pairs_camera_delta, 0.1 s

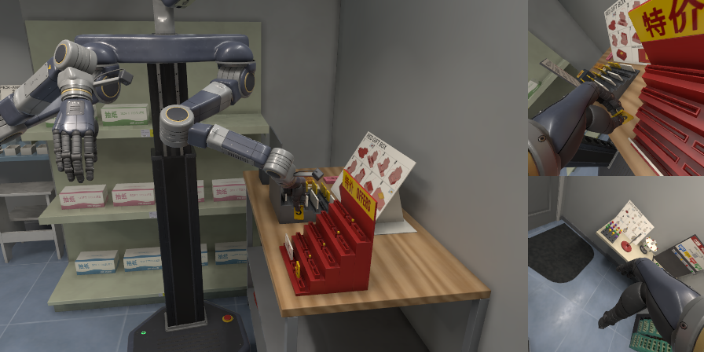R -367 -22 865, -1 94 35, 25 34 -90, 96, tips 15 -12 123, 21 106 124, 4 106 125, -13 107 122, -28 104 102. L 109 95 1296, 8 87 48, -33 48 -82, 1, tips 15 -38 124, 24 -54 125, 7 -53 125, -10 -42 56, -22 -41 51. Base. Camera 700, 1 -94 -35

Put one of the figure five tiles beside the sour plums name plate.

R: position x=+0 y=+0 z=+0 rotation rx=-0.1 ry=+0.0 rz=+0.0 | L: position x=-6 y=+19 z=-43 rotation rx=+0.1 ry=+12.3 rz=+5.7 grip=-1 thumb thumb_x=+1 thumb_y=-11 thumb_z=-4 index index_x=-1 index_y=+4 index_z=-1 middle middle_x=-1 middle_y=+5 middle_z=-2 ring ring_x=+0 ring_y=+0 ring_z=+0 little little_x=+0 little_y=+0 little_z=+0 | base forward=+0 left=+0 turn_left=+0.0
